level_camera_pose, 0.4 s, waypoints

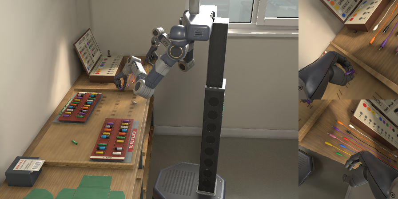R 37 830 2254, 41 90 -11, -88 43 22, 20, tips 15 30 124, 24 64 125, 6 64 125, -10 40 66, -21 39 59. L -195 901 2001, 0 100 0, 88 0 -48, 9, tips 15 -34 125, 24 -58 126, 6 -60 126, -10 -42 60, -22 -41 54. Base. Camera 965, 0 44 90, 100 1 0
R509708813541590489412543522020t500500500i500500500m500500500r500500500l500500500 L451725750500600500588500452009t500500500i500500500m500500500r500500500l500500500 B500500500

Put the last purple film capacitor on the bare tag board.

Rt500499500m500501500 L452716732499600501597501475000t501494498i499503499m500502499r500500501l500500501
